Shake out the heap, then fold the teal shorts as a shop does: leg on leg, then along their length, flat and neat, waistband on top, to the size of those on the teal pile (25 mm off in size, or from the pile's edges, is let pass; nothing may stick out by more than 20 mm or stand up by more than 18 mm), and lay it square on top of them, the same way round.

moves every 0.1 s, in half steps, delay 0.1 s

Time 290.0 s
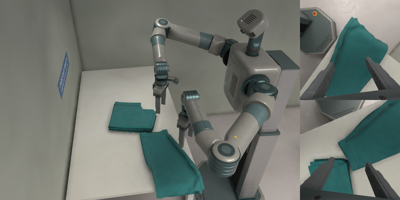C537 R516743551500600500463500407080e520652632 L546743485500600500441500419080e566679403

R446536404500470500500 L520544528500456500500
R447536401498470501500 L521544532500454500500
R447536401499470503503 L521542532501454502500
R448536403499470503500 L522542533501454502500
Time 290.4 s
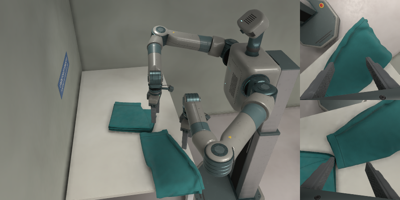C537 R507748535501600500478501402080e516659617 L549750489500600499461500408080e562683406

R451538404499470503500 L521544532500456500500
R464546408498472501500 L518548529500460500500
R482556412498476501500 L511554526500466500500
R494562417496480502500e508548409 L508556523500472500500
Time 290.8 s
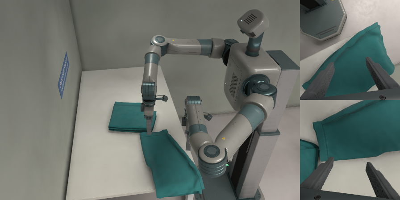C537 R499755519501600501495501400083e515666600 L552757494500600499486499401080e558690411

R501566418497482504500e513550409 L506558524500474500500
R504566418499482503500 L505558522500474500500
R506566418499482503500 L507560521501474502500
R504566418498482501500 L507558521501474502500
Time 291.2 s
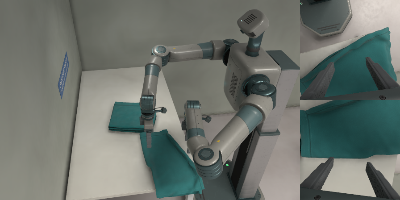C537 R498767504501600500507500400083e518677581 L553768498501600499504499400080e556700415

R502562424498482501500 L506556520501476502500
R503544446 L504538516500482500500
R503522471499492503500 L503520510
hold
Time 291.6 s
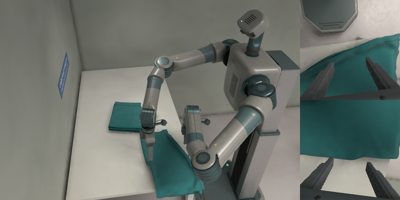C537 R499776493501600500516500401083e522684571 L553776500500600500516500401080e556706417

hold
hold
hold
hold
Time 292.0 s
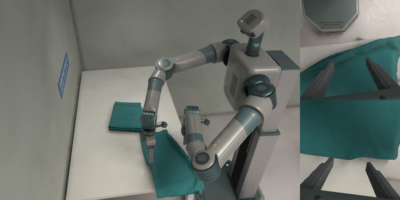C537 R499777491500600500517500402083e522685570 L553777501500600499517499402080e556706417

hold
hold
hold
R508530502 L498530501e507510496
R514562504 L495562498e516528496
